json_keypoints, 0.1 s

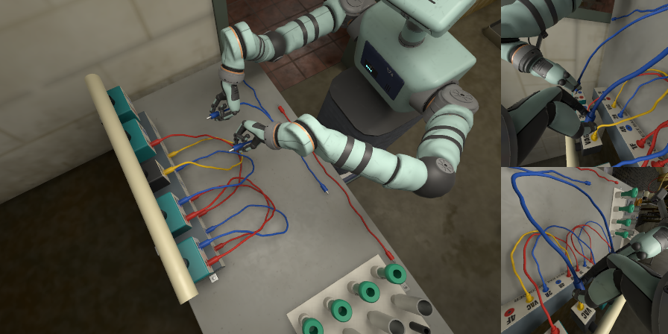R 698 -71 266, 70 -24 -68, -7 92 -40, 4, tips 13 28 103, 13 50 105, 6 38 53. L 688 46 266, 67 -3 -75, -7 99 -11, 4, tips 13 -27 105, 13 -50 105, 6 -38 52. Base. Camera 792 319 912, -15 -30 -94, -87 49 -2
{"right": {"points": [614.4, -42.2, 346.9, 699.0, -81.7, 270.5, 697.4, -60.0, 261.1], "thumb": [13.1, 27.7, 103.3], "index": [13.1, 50.2, 105.0], "middle": [5.6, 37.8, 52.6]}, "left": {"points": [608.2, 49.8, 355.0, 687.2, 57.6, 264.2, 689.0, 33.8, 266.8], "thumb": [12.8, -27.4, 104.6], "index": [13.4, -49.9, 105.2], "middle": [5.7, -38.2, 52.4]}, "base": [0.0, 0.0, 0.000]}

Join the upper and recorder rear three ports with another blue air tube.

{"right": {"points": [620.0, -51.3, 343.3, 703.9, -88.5, 265.3, 702.5, -70.2, 257.6], "thumb": [14.0, 36.3, 100.5], "index": [14.1, 41.4, 102.0], "middle": [5.5, 37.8, 52.6]}, "left": {"points": [613.3, 40.6, 352.0, 692.0, 47.2, 261.0, 693.4, 27.4, 263.0], "thumb": [14.0, -37.6, 101.8], "index": [15.0, -40.2, 101.3], "middle": [5.7, -38.3, 52.4]}, "base": [25.4, -34.9, -0.019]}
